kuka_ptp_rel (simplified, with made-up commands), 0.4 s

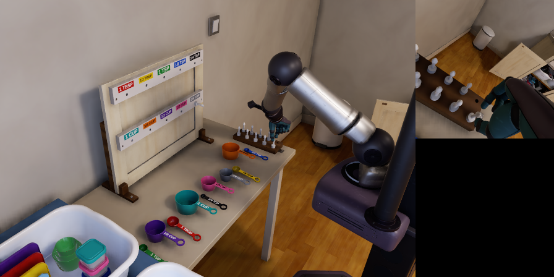R joints -23 55 -45 103 -1 22 78, 525 -187 76, 0 0 -100, 18 -98 0, 10, tips 15 29 124, 15 64 125, 7 44 74, -10 40 66, -22 39 60. Torso joints 650. Base. Camera -231 987 904, 60 -60 -52, -70 -71 1

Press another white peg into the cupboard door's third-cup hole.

PTP_REL {A1 0.24, A2 1.89, A3 0.59, A4 -0.30, A5 0.68, A6 -1.21, A7 0.60}
GRIP(9.0)
